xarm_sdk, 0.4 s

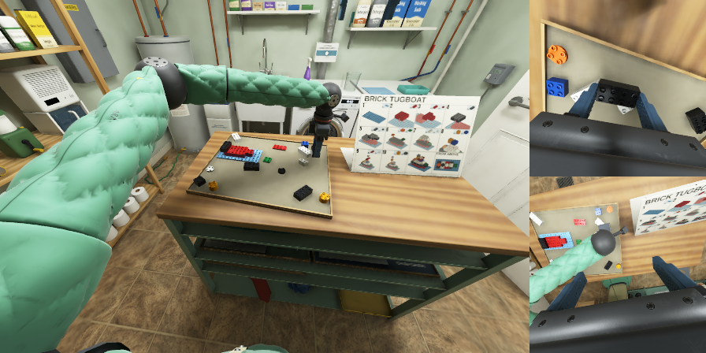R 787 -211 488, 0 0 -100, 0 -100 0, 110. L 797 -161 72, 0 0 -100, -100 6 0, 62. Camera 149 1 470, 75 6 -65, 8 -100 0
right.set_servo_cartesian([786.9, -210.9, 487.6, -180.0, 0.1, 0.0])
right.set_gripper_position(850)
left.set_servo_cartesian([797.1, -161.3, 72.3, -179.8, 0.2, -93.3])
left.set_gripper_position(482)

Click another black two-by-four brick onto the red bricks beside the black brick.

right.set_servo_cartesian([787.6, -209.7, 487.1, -180.1, 0.1, -0.1])
left.set_servo_cartesian([805.7, -57.2, 83.3, -180.3, -0.1, -94.7])
left.set_gripper_position(406)
